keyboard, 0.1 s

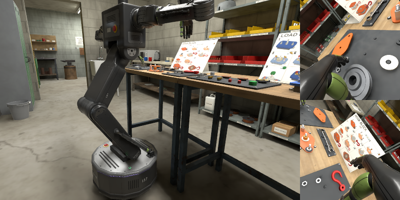R 230 -130 1207, 1 100 0, 40 0 92, 96, tips 15 -12 123, 21 106 124, 4 106 125, -13 107 122, -28 104 102. L -142 86 1814, 4 100 0, -100 4 -9, 96, tips 15 17 121, 21 -111 122, 4 -111 123, -13 -112 119, -27 -104 102. Base. Camera 996, 0 26 96, 100 -1 0

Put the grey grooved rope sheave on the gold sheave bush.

L> f6 s1
